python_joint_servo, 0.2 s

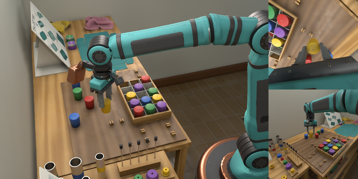R joints -5 7 94 0 79 28, 723 53 139, 0 0 -100, 40 92 0, 42. Camera 538 885 827, 7 -80 -60, -100 -8 -1
arm.servo_j([-0.079, 0.116, 1.645, 0.003, 1.376, 0.485])
arm.gripper.move(0.042)

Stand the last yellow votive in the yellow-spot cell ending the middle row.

arm.servo_j([0.022, 0.070, 1.700, -0.003, 1.369, 0.384])
arm.gripper.move(0.039)
